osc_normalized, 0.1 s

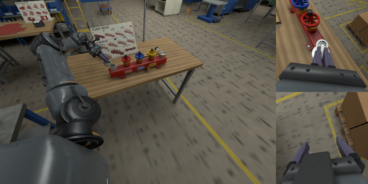R 349 -220 688, 48 0 -88, 0 -100 0, 94. L 120 803 977, 63 -34 -70, -48 -88 0, 11. Base. Head 75 52. Camera 180 73 1434, 16 60 -78, 96 -26 0

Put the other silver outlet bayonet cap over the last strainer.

[0.000, 0.000, 0.000, 0.000, 0.000, 0.000, -1.00, 0.018, -0.009, -0.002, -0.002, -0.007, 0.000, 1.00, 0.000, 0.000, 0.000, 0.000, 0.000]
